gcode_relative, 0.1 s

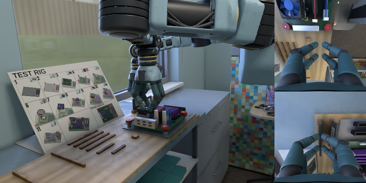R 598 -86 82, 0 0 -100, -100 0 0, 0, tips 18 -8 129, 19 9 130, -19 9 130, -19 -8 130. L 375 177 133, -2 2 -100, -100 -3 2, 8, tips 19 12 131, 19 -13 131, -19 -13 131, -19 13 131. Base. Camera -4 783 342, 56 -80 -22, -82 -56 -5

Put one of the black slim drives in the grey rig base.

T1 G91 G1 X0.1 Y0.0 Z10.0 A0.0 B0.0 C0.0 S0.0
T2 G91 G1 X0.0 Y0.0 Z0.0 A0.0 B0.0 C0.0 S8.6
